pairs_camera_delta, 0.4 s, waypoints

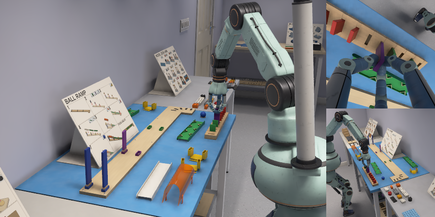R 266 10 1927, -1 95 30, -30 29 -91, 2, tips 0 -12 146, 5 5 145, -5 5 145. Base. Camera 679, 2 -95 -30

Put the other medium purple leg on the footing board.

position x=-6 y=-43 z=-19 rotation rx=-0.1 ry=+0.4 rz=+0.6 grip=+29 thumb thumb_x=+0 thumb_y=+27 thumb_z=-18 index index_x=-30 index_y=-19 index_z=-28 middle middle_x=+29 middle_y=-19 middle_z=-27 | base forward=+0 left=+0 turn_left=+0.0
